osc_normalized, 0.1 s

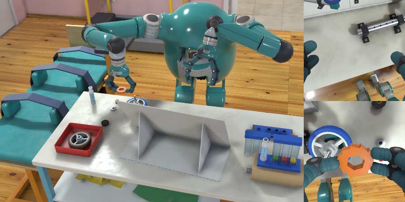R 509 -285 146, -1 -2 -100, -18 -98 2, 39, tips 0 -28 129, 12 28 130, -12 29 131. L 456 55 202, 44 -21 -87, -42 -91 1, 108, tips 0 63 145, 12 -62 147, -12 -62 146. Base. Camera 1863 209 1128, -78 -21 -59, -20 98 -8

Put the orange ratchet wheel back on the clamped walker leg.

[-0.009, 0.088, -0.013, -0.002, -0.001, -0.088, 0.62, 0.000, 0.000, 0.000, 0.000, 0.000, 0.000, 0.000, 0.000, 0.000, 0.000, 0.000, 0.000, 0.000, 0.000, 0.000, -0.72, 0.000, 0.000, 0.000, 0.000, 0.000, 0.000, 0.000, 0.000, 0.000, 0.000, 0.000, 0.000]
